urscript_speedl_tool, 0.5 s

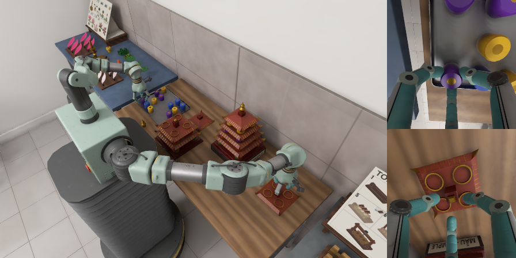R 331 1031 580, 0 100 0, -99 0 11, 45, tips 0 -31 146, 27 15 146, -26 15 146. L -405 1082 1288, 0 100 0, 96 0 -29, 30, tips 0 23 145, 20 -11 146, -20 -11 145. Base. Camera 1118, -4 73 68, 100 6 0

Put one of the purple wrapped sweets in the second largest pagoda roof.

speedl(in_tool([-0.002, 0.002, 0.000, 0.00, 0.00, 0.00]), a=5) # right
rq_move(174) # right
set_thumb([0.000, 0.000, 0.000]) # right
set_index([0.000, 0.000, 0.000]) # right
set_middle([0.000, 0.000, 0.000]) # right
speedl(in_tool([-0.005, 0.004, -0.041, 0.00, 0.00, 0.00]), a=5) # left
rq_move(228) # left
set_thumb([0.000, 0.000, 0.000]) # left
set_index([0.000, 0.000, 0.000]) # left
set_middle([0.000, 0.000, 0.000]) # left
set_base([0.000, 0.000, 0.000])
